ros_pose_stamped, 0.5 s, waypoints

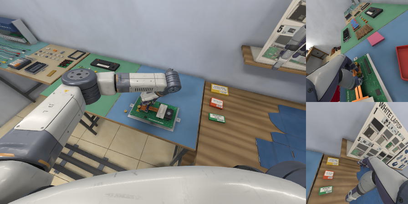R 410 -450 366, 0 0 -100, 62 -79 0, 96, tips 15 -12 123, 21 106 124, 4 106 125, -13 107 122, -28 104 102. L 497 -18 59, 1 0 -100, -32 -95 0, 10, tips 14 -29 124, 15 -65 126, 6 -43 73, -10 -40 64, -21 -39 57. Base. Head -5 54. Camera 123 -7 575, 59 -5 -81, -9 -100 0
right_pose: {position: {x: 0.4103, y: -0.4499, z: 0.3663}, orientation: {x: -0.945, y: -0.327, z: -0.001, w: 0.001}}
right_gripper: {position: 0.0960}
right_thumb: {thumb_x: 0.0150, thumb_y: -0.0120, thumb_z: 0.1231}
right_index: {index_x: 0.0211, index_y: 0.1056, index_z: 0.1242}
right_middle: {middle_x: 0.0040, middle_y: 0.1063, middle_z: 0.1253}
right_ring: {ring_x: -0.0125, ring_y: 0.1067, ring_z: 0.1216}
right_little: {little_x: -0.0281, little_y: 0.1044, little_z: 0.1022}
left_pose: {position: {x: 0.4974, y: -0.0183, z: 0.0594}, orientation: {x: 0.987, y: -0.162, z: 0.004, w: 0.001}}
left_gripper: {position: 0.0101}
left_thumb: {thumb_x: 0.0144, thumb_y: -0.0290, thumb_z: 0.1242}
left_index: {index_x: 0.0153, index_y: -0.0651, index_z: 0.1258}
left_middle: {middle_x: 0.0063, middle_y: -0.0429, middle_z: 0.0733}
left_ring: {ring_x: -0.0098, ring_y: -0.0404, ring_z: 0.0636}
left_little: {little_x: -0.0214, little_y: -0.0394, little_z: 0.0574}
base: {forward: 0.0000, left: 0.0000, turn_left: 0.000}
head: {pan: -0.089, tilt: 0.941}

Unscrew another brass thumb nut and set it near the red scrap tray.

right_pose: {position: {x: 0.4103, y: -0.4498, z: 0.3664}, orientation: {x: -0.945, y: -0.327, z: -0.001, w: 0.001}}
left_pose: {position: {x: 0.4981, y: -0.0185, z: 0.0600}, orientation: {x: 0.792, y: -0.611, z: 0.003, w: -0.001}}
left_thumb: {thumb_x: 0.0141, thumb_y: -0.0293, thumb_z: 0.1243}
left_index: {index_x: 0.0156, index_y: -0.0650, index_z: 0.1258}
left_middle: {middle_x: 0.0061, middle_y: -0.0431, middle_z: 0.0747}
left_ring: {ring_x: -0.0098, ring_y: -0.0404, ring_z: 0.0656}
left_little: {little_x: -0.0207, little_y: -0.0395, little_z: 0.0597}
base: {forward: 0.0001, left: 0.0001, turn_left: 0.001}
